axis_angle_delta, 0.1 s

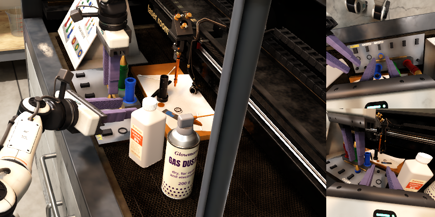R 494 136 78, 66 68 -32, 72 -70 0, 42. L 448 235 78, 0 0 -100, -39 92 0, 37. Base. Camera 559 -793 726, 2 82 -57, 100 3 8

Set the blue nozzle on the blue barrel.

right position: 0.0 0.0 0.0
left position: 0.0 0.1 -1.7
